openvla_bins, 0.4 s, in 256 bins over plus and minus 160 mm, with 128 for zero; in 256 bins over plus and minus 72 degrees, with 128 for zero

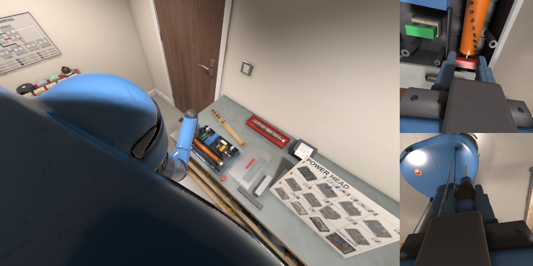R 234 642 689, 0 56 83, 66 63 -42, 30. L -47 31 988, 0 56 83, -71 58 -40, 36. Base. Head 44 56. Camera 1728, 0 -56 -83

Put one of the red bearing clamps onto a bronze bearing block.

128 128 128 128 128 128 0 128 130 131 128 128 128 71 128 128 128 128 128
